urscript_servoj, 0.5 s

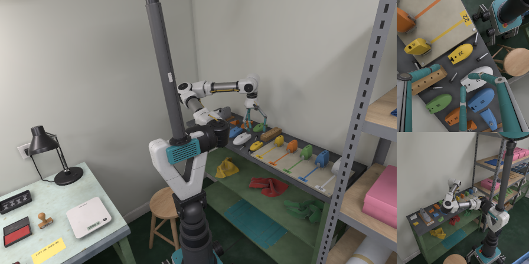R joints 108 1 71 136 70 95 3, 236 -547 82, 0 -1 -100, 80 61 -1, 65, tips 0 -72 199, 19 11 200, -19 11 200. Torso joints 237. Base. Camera -764 304 813, 78 -39 -49, -49 -87 -9
servoj([1.8858, 0.0180, 1.2310, 2.3800, 1.2238, 1.6662, 0.0468])
rq_move(161)
set_thumb([0.000, -0.072, 0.199])
set_index([0.019, 0.011, 0.200])
set_middle([-0.019, 0.011, 0.200])
set_torso([0.237])
set_base([0.000, 0.000, 0.0000])

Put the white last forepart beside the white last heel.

servoj([1.7815, -0.1661, 1.3345, 2.3985, 1.3484, 1.6836, 0.7875])
set_index([0.019, 0.012, 0.199])
set_middle([-0.020, 0.012, 0.200])
set_base([0.000, 0.000, 0.0001])
